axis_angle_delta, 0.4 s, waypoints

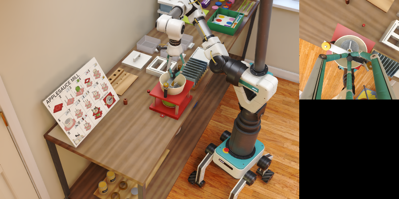R 333 -357 1005, 1 0 -100, -97 -24 -1, 14, tips 0 -10 198, 12 6 199, -15 10 199. Base. Camera 1375 553 2119, -50 -53 -69, -73 69 0

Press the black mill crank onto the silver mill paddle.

position: 0.0 0.0 -0.1; rotation: 0.00 0.03 -1.00 2.1; gripper: 0.0; thumb: 0.0 1.2 -0.4; index: -1.7 -0.8 -0.7; middle: 1.7 -1.2 -0.7
base: -0.1 0.0 0.0
